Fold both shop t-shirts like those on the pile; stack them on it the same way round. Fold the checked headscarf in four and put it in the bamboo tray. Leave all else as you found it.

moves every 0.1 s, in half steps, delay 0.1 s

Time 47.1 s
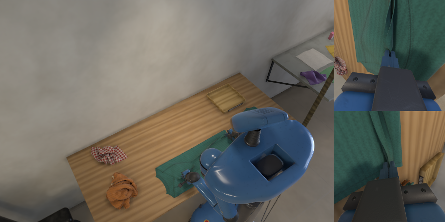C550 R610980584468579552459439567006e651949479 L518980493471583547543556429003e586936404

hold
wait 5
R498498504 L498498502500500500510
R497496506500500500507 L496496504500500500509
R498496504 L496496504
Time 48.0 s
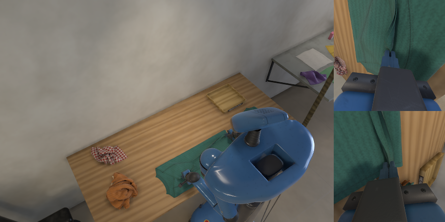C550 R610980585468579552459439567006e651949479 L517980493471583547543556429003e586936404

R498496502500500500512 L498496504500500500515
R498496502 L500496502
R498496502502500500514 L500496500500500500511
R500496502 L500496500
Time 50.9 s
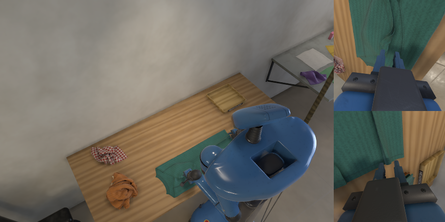C550 R616969576470583548457444571026e652940473 L522968486475588540546547425024e588928403

R500460500e502458500 L500458500e502458500
R500460500e502458500 L500458500e502458500
R500460500e502458498 L500460500e502458500
R500468500e502458496 L500468500e502458498
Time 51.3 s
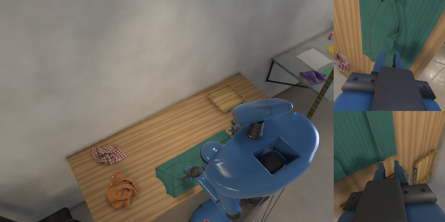C550 R616959576470583547457444571026e652931473 L522958486475588540546547425024e588918403

R500484498e502470496 L500484500e502470498
hold
R500498500
hold
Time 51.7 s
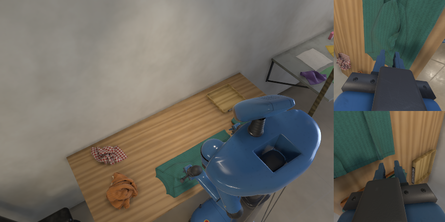C550 R616956576470583547457444571026e652925472 L522955486475588540546547425024e588912403

hold
L500498500
R500492500e500494500 L500492500e502492500
R500478500e500480500 L500478500e502478500
R500464500e500464500 L500464500e502464500
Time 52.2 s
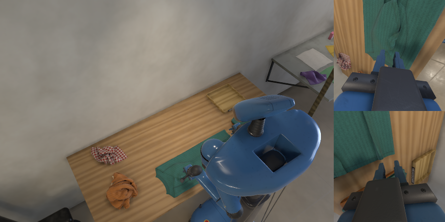C550 R616955576470583547457444571026e652924472 L522954486475588540546547425024e588912403

R500452500e500458500 L500452500e500458500
R500448500e500458502 L500448500e500458502
R500452500e500458502 L500452500e500458500
R500460500e500458500 L500460500e502458500
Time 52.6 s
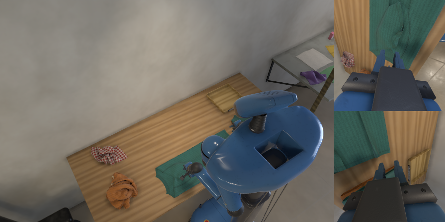C550 R616944576470583548457444571026e652914473 L522943486475588540546547425024e588901403

R500472500e502458496 L500472500e502458498
hold
hold
hold
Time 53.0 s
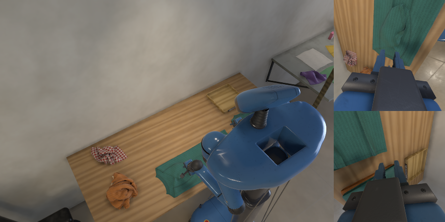C550 R616940576470583547457444571026e652908472 L522939486475588540546547425024e588895403

hold
hold
L500498500 B500500499
B499500494
B497501484
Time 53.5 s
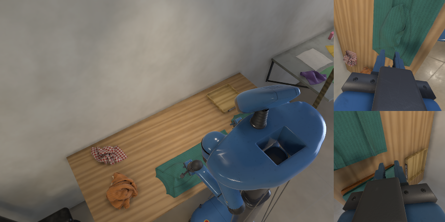C550 R616940576471583547457444571026e652908472 L522938486475588540546547424024e588896403

B496502474
B494502464
B493503454
B491504446
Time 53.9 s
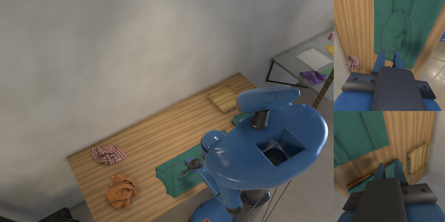C550 R625940573474583549462444574026e654908467 L525938491479588541540547421024e585896403

B490504439
B489504432
B489505427
B488505424
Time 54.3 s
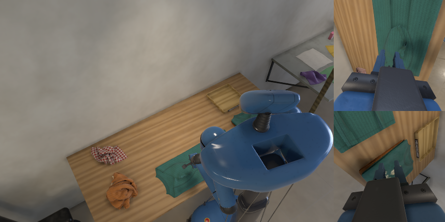C550 R647940564484583553476444580026e656908454 L534938502487588545525547415024e576896404

B488505423
B488505422
B488505423
B488505426
